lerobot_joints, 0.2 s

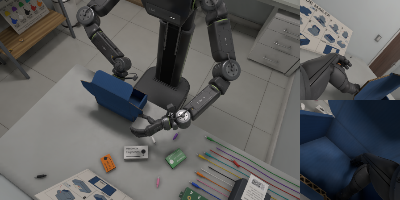R joints 65 24 -96 94 25 -69 86, 533 -29 813, 3 0 -100, 100 3 3, 81, tips 13 -10 103, 18 89 104, 3 90 105, -11 90 102, -23 87 86. L joints 47 43 -57 68 -34 31 170, 637 165 942, 3 -97 -26, -100 -3 0, 53, tips 12 -6 104, 18 -72 105, 3 -72 105, -11 -72 102, -23 -74 92. Torso joints 737. Base. Camera 921 375 1740, -44 -23 -86, -51 86 3
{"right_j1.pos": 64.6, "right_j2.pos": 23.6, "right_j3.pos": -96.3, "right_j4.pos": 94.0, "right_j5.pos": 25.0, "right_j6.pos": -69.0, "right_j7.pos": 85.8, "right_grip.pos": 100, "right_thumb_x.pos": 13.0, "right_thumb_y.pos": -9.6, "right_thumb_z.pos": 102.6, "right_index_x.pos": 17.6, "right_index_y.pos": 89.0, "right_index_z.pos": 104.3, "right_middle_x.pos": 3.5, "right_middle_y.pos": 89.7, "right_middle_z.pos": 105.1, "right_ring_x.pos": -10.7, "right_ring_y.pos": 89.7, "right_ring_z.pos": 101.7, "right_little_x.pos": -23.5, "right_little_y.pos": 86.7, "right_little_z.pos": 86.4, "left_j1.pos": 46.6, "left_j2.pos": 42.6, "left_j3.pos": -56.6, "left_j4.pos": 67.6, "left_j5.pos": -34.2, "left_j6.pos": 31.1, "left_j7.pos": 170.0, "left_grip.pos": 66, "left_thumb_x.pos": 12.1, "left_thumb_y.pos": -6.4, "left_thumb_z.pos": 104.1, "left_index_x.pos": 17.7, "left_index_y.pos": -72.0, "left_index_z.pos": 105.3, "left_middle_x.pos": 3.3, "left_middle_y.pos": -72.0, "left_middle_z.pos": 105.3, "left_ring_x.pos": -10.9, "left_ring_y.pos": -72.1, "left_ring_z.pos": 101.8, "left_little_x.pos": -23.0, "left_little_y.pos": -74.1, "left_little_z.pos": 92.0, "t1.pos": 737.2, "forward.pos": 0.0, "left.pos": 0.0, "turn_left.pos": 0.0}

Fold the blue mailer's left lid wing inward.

{"right_j1.pos": 64.1, "right_j2.pos": 23.2, "right_j3.pos": -96.4, "right_j4.pos": 92.4, "right_j5.pos": 26.8, "right_j6.pos": -67.7, "right_j7.pos": 84.7, "right_grip.pos": 89, "right_thumb_x.pos": 14.7, "right_thumb_y.pos": -5.5, "right_thumb_z.pos": 103.6, "right_index_x.pos": 17.6, "right_index_y.pos": 89.1, "right_index_z.pos": 104.5, "right_middle_x.pos": 5.4, "right_middle_y.pos": 76.0, "right_middle_z.pos": 108.0, "right_ring_x.pos": -10.9, "right_ring_y.pos": 90.5, "right_ring_z.pos": 102.4, "right_little_x.pos": -23.8, "right_little_y.pos": 87.6, "right_little_z.pos": 85.5, "left_j1.pos": 44.3, "left_j2.pos": 48.0, "left_j3.pos": -59.5, "left_j4.pos": 77.5, "left_j5.pos": -29.9, "left_j6.pos": 25.4, "left_j7.pos": 168.3, "left_grip.pos": 66, "left_thumb_x.pos": 12.2, "left_thumb_y.pos": -6.1, "left_thumb_z.pos": 104.1, "left_index_x.pos": 17.7, "left_index_y.pos": -72.4, "left_index_z.pos": 105.3, "left_middle_x.pos": 3.3, "left_middle_y.pos": -72.2, "left_middle_z.pos": 105.3, "left_ring_x.pos": -10.8, "left_ring_y.pos": -71.6, "left_ring_z.pos": 101.8, "left_little_x.pos": -23.0, "left_little_y.pos": -73.3, "left_little_z.pos": 92.0, "t1.pos": 735.4, "forward.pos": 0.1, "left.pos": 0.1, "turn_left.pos": 0.0}
